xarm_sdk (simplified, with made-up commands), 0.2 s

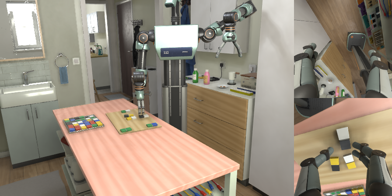R 392 -260 48, 0 0 -100, 98 20 0, 46, tips 0 -32 146, 12 31 146, -12 31 147. L 314 327 392, 0 0 -100, 0 -100 0, 126, tips 0 75 145, 12 -74 147, -12 -74 147. Base. Camera 1963 -128 564, -96 -5 -26, -4 100 -4
right.set_servo_cartesian([391.7, -260.1, 48.3, -179.7, 0.1, 101.8])
right.set_gripper_position(313)
right.move_thumb(0.0, -32.4, 145.5)
right.move_index(11.5, 31.2, 146.5)
right.move_middle(-11.5, 31.2, 146.7)
left.set_servo_cartesian([314.0, 327.5, 391.6, -180.0, 0.1, 0.0])
left.set_gripper_position(850)
left.move_thumb(0.0, 75.1, 145.4)
left.move_index(11.5, -74.1, 146.5)
left.move_middle(-11.5, -74.1, 146.5)
base.move(0.0, 0.0, 0.0)

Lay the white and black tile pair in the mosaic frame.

right.set_servo_cartesian([391.7, -241.1, 43.7, -179.7, 0.1, 109.3])
right.set_gripper_position(312)
right.move_thumb(0.0, -32.5, 145.5)
right.move_index(11.5, 31.3, 146.4)
right.move_middle(-11.5, 30.9, 146.6)
left.set_servo_cartesian([313.9, 327.3, 391.6, -180.0, 0.2, 0.0])
base.move(0.1, 0.0, 0.0)
